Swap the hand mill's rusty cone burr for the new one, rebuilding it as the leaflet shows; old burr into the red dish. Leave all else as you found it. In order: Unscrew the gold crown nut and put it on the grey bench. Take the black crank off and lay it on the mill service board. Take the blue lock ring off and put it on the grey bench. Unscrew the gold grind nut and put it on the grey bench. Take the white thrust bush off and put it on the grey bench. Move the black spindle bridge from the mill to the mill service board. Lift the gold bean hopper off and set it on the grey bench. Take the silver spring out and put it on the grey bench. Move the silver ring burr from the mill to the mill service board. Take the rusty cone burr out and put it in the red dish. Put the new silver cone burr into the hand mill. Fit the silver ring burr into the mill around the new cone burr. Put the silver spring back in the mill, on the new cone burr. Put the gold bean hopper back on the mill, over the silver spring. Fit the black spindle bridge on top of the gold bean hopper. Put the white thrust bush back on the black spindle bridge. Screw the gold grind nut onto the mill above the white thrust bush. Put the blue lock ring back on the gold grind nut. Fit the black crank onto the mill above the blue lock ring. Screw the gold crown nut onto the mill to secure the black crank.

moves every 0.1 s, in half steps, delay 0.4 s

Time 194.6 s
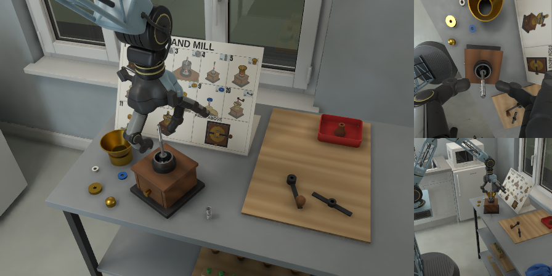C541 R469644419500600501566499575050t500462660i530625657m500535662r470624657e429506337

R577544436t500508500m500489500
R574566438t500506500m500495500
R567578443m500495500
R560588450m500497500
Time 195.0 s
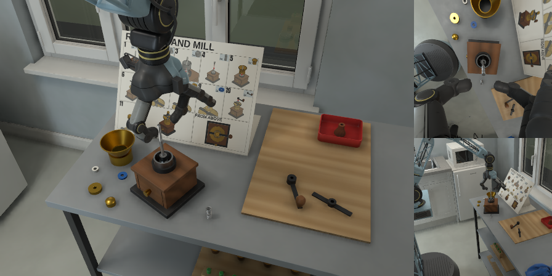C541 R475637414500600500566500575040t500467658i530625657m500531660r470624657e429502330

R551596455t500502500m500497500
R537594466t500503500
R523586478t500500499m500498499r500499501
R511566491t500500499m500499500r500501500
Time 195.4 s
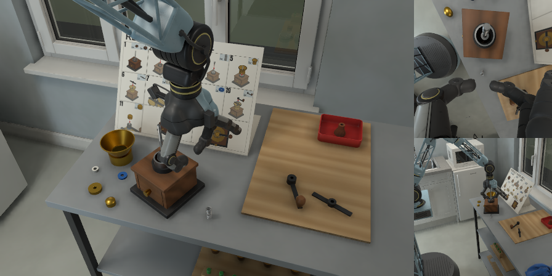C541 R489650403500600500566500575025t500474658i530625657m500522660r470625657e436504331

R505548496
R502530499t500503499i500498501m500496498r500497502
R502524499t500502500i500499500m500501500r500499501
R500514500m500498499
